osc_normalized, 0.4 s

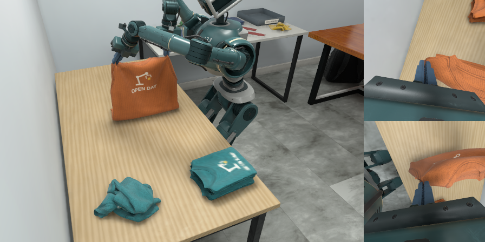R 319 23 1101, 13 0 -99, 99 1 13, 3. L 562 22 1097, 45 -43 -78, -89 -12 -45, 4. Base. Camera 719 1275 1619, -29 -77 -57, -93 36 0

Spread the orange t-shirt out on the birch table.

[0.000, 0.209, -0.226, 0.001, 0.037, -0.012, 1.00, 0.003, 0.207, -0.224, -0.001, 0.048, -0.009, 0.90, 0.000, 0.000, 0.000]
